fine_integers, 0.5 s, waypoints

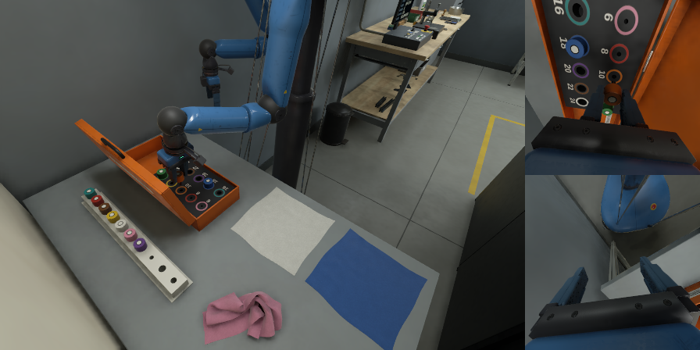R 191 -211 132, 0 0 -100, 0 100 0, 94. L 445 225 127, 8 -18 -98, 91 42 -1, 31. Base. Camera 474 870 701, -33 -64 -69, -90 43 4
19102,-21071,13188,6,-31408,7,9400,44509,22469,12673,15958,25060,-1704,3076,0,0,0

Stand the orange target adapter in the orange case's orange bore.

19020,-21068,13225,6,-31415,6,9400,44710,22291,10251,15915,25021,-1675,5,8,2,-4
